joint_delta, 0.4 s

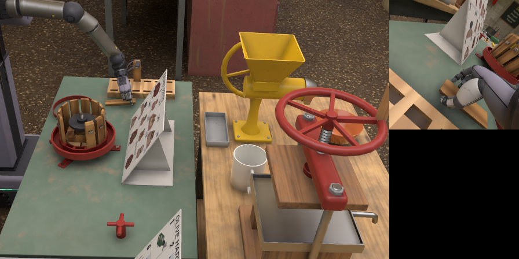R joints 92 2 13 62 -85 -47 159, 593 -211 25, 28 2 -96, 8 -100 0, 27, tips 13 12 104, 13 66 105, 5 37 62, -8 34 55. Torso joints 827. Base. Camera 756 -2003 1225, 6 79 -60, 100 -3 6

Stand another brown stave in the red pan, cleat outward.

R491498499491500502500498t500503500i499497500m500500501r500500501 B500500500
